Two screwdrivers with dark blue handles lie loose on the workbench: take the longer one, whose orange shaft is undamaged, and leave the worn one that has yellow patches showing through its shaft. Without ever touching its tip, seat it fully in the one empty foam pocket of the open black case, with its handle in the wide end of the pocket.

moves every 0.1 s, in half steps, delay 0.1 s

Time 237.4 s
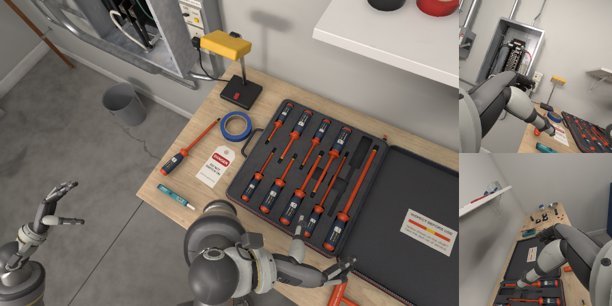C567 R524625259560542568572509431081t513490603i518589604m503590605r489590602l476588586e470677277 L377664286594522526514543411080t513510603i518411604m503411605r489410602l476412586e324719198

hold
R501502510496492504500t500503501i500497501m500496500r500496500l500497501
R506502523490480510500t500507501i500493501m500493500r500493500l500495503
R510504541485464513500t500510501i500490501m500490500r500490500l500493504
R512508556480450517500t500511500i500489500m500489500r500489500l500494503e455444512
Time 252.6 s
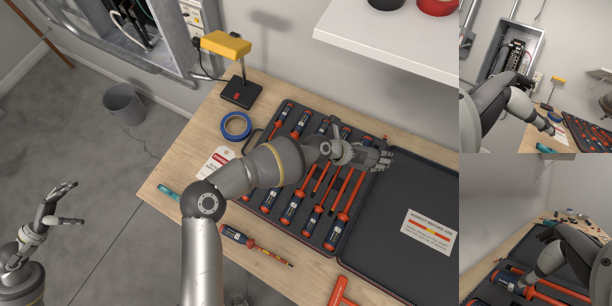C567 R576686322550577541582474449081t512490603i518589604m504590605r489590602l477586587e469638279 L377664286594522526514543411080t513510603i518411604m503411605r489410602l476412586e324719198

R535554501497498494500
R525548500499500496500
R514538500
R506530500
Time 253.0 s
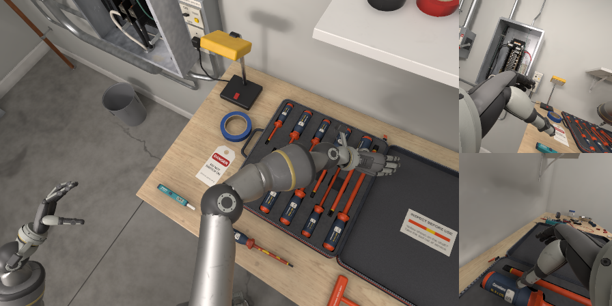C567 R584698323553575539581469450081t512490603i518589604m504590605r489590602l477587586e476651280 L377664286594522526514543411080t513510603i518411604m503411605r489410602l476412586e324719199

R503520497
R503512497
R504510499
R506510497
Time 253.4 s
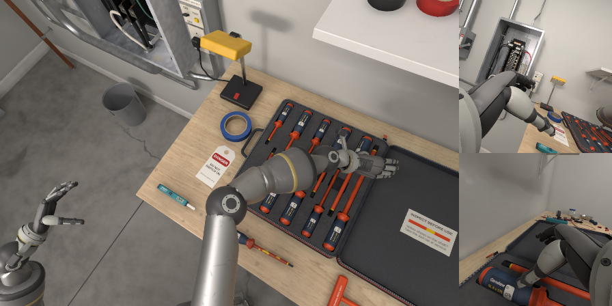C567 R586702322553575539581469450081t513490603i518589604m504590605r489590602l477587586e477655280 L377664286594522526514543411080t513510603i518411604m503411605r489410602l476412586e324719199

hold
hold
Rt497502501
Rt496503501
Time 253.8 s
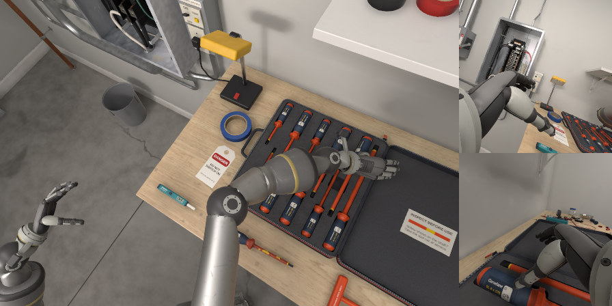C567 R586703322553575540581470450081t515488603i518589604m504590605r489590602l477587586e478655280 L377664286594522526515543411080t513510603i518411604m503411605r489410602l476412586e324719198

hold
Rt495504501
R506510500497502497500
R510514499t494504500
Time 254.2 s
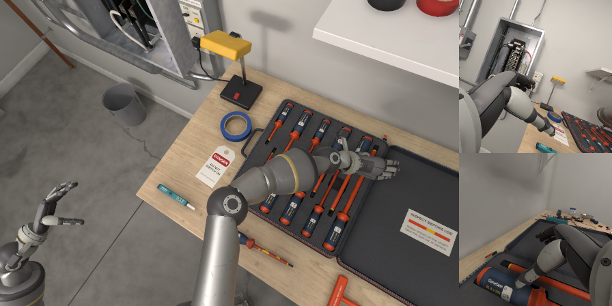C567 R586703322552575540581470450081t515488603i518589604m504590605r489590602l477587586e478655280 L377664286594522526515543411080t513510603i518411604m503411605r489410602l476412586e324719198

R513516496
R511516494t493507501
R510516496t492509502
Rt491509502
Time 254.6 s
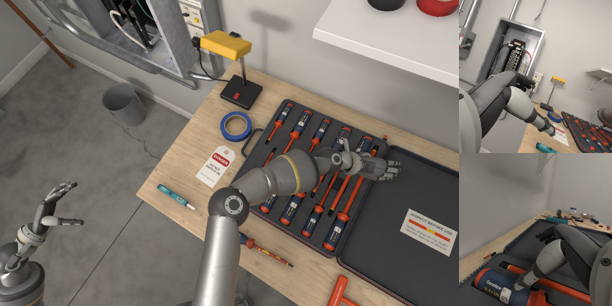C567 R587703321552575540581470450081t516485602i518589604m504590605r489590602l477587586e479655280 L376664286594522526515543411080t513510603i518411604m503411605r489410602l476412586e324719198

Rt490510502
Rt489512502
R507514499t489514503
R506510500491504494500t488514503
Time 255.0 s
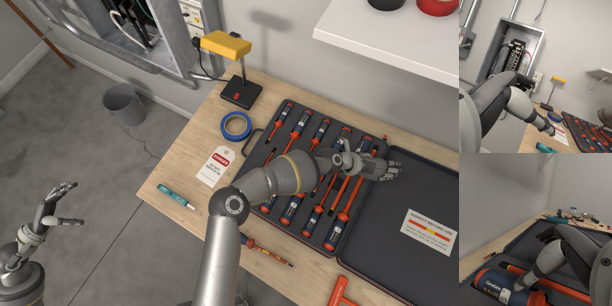C567 R587703321552575540581471450081t516485601i518589604m504590605r489590602l477587586e479654280 L376664286594522526515543411080t513510603i518411604m503411605r489410602l476412586e324719198

R503500500t488514502
R501482499t488513502
R503460494494502494500t489512501
R499436493t497503500
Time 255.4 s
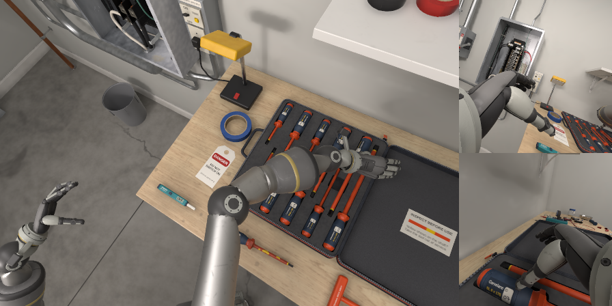C567 R587701322553576538580469450081t509492603i518589604m504590605r489590602l477587586e479654280 L377664287594522526514543411080t513510603i518411604m503411605r489410602l476412586e324719199

R489424494t506494500
R487426493t508492500
R489434492t507494500
R490446493
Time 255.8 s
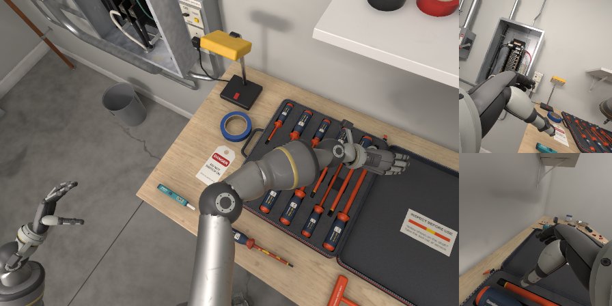C567 R586686320555575537580466450081t509492604i518589604m504590605r489590602l477587586e475643279 L377664286594522526514543411080t513510603i518411604m503411605r489410602l476412586e324719199

R490456493
R491466494
R493474496
R497486497
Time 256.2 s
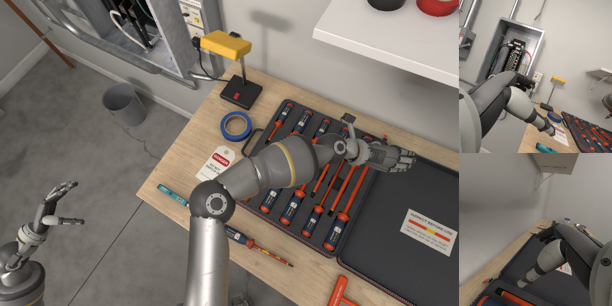C567 R583676318555575537580466450081t512489603i518589604m504590605r489590602l477587586e472635278 L377664286594522526514543411080t513510603i518411604m503411605r489410602l476412586e324719199

hold
hold
hold
hold
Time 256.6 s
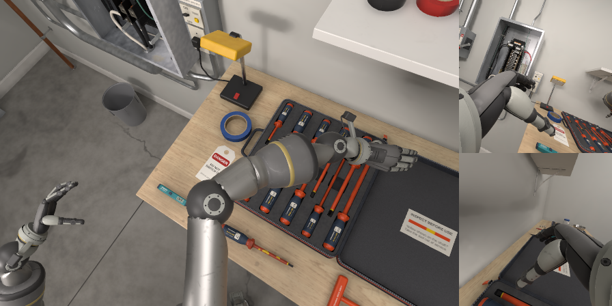C567 R583674318555575536580466450081t512490603i518589604m504590605r489590602l477587586e472634278 L377664286594522526514543411080t513510603i518411604m503411605r489410602l476412586e324719199

hold
hold
hold
hold
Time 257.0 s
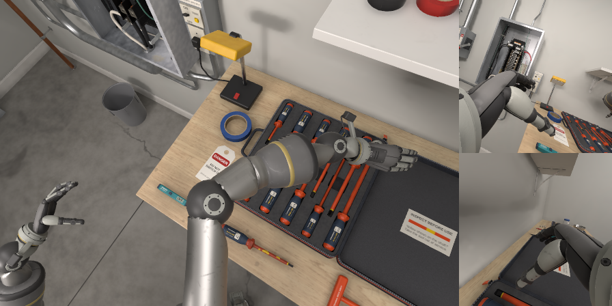C567 R583674318555575536580466450081t512490603i518589604m504590605r489590602l477587586e472634278 L377664286594522526514543411080t513510603i518411604m503411605r489410602l476412586e324719199

hold
hold
hold
hold
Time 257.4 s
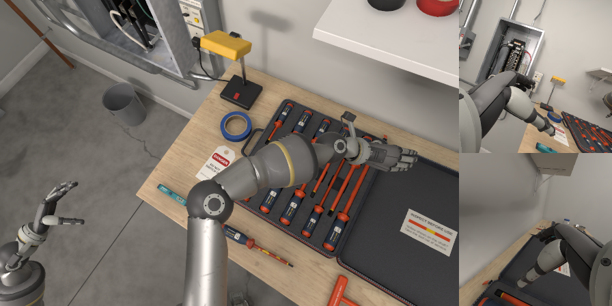C567 R583674318555575536580466450081t512490603i518589604m504590605r489590602l477587586e472634278 L377664286594522526514543411080t513510603i518411604m503411605r489410602l476412586e324719199

done
